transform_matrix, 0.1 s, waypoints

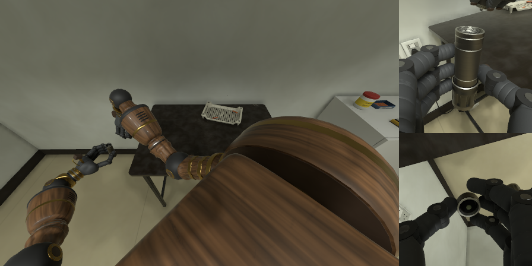R 713 -144 145, 29 11 -95, -53 84 -7, 22, tips 0 -18 144, 23 11 145, 0 22 147, -23 11 145. L 725 -25 85, 23 -97 -10, -96 -21 -18, 21, tips 0 21 144, 23 -18 146, 0 -18 146, -23 -20 146. Camera 106 -56 671, 47 -48 -74, -71 -70 0
right matrix: -0.794 -0.535 0.291 0.713 -0.529 0.842 0.105 -0.144 -0.301 -0.070 -0.951 0.145; gripper: 0.022; thumb: 0.000 -0.018 0.144; index: 0.023 0.011 0.145; middle: 0.000 0.022 0.147; ring: -0.023 0.011 0.145
left matrix: -0.157 -0.961 0.229 0.725 -0.137 -0.209 -0.968 -0.025 0.978 -0.183 -0.099 0.085; gripper: 0.021; thumb: 0.000 0.021 0.144; index: 0.023 -0.018 0.146; middle: 0.000 -0.018 0.146; ring: -0.023 -0.020 0.146

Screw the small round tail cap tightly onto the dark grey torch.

right matrix: -0.632 -0.734 0.248 0.711 -0.733 0.670 0.116 -0.113 -0.252 -0.108 -0.962 0.162; gripper: 0.008; thumb: 0.000 -0.012 0.142; index: 0.023 0.010 0.145; middle: 0.000 0.010 0.144; ring: -0.023 0.012 0.145
left matrix: -0.157 -0.961 0.229 0.725 -0.137 -0.209 -0.968 -0.024 0.978 -0.183 -0.099 0.085; gripper: 0.007; thumb: 0.000 -0.011 0.128; index: 0.023 0.000 0.139; middle: 0.000 -0.001 0.139; ring: -0.023 -0.001 0.140
